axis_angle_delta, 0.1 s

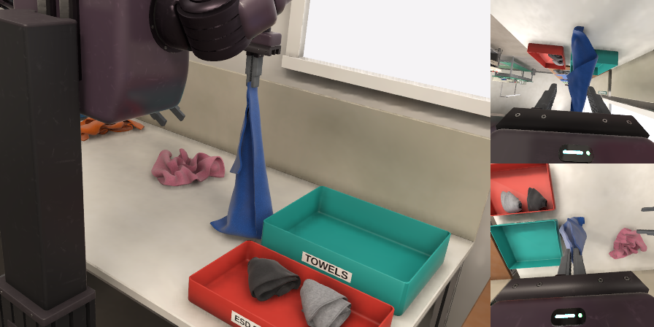R 444 -45 1237, 0 0 -100, 0 100 0, 4. L 419 194 1088, -1 -88 -47, 100 -1 0, 60. Base. Camera -576 -760 1551, 75 53 -39, 60 -80 8

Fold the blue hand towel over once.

right position: 0.0 0.0 0.1; rotation: 0.58 -0.40 -0.71 0.2; gripper: 0.2
left position: 0.0 -0.1 0.4
base: 0.0 0.0 0.0
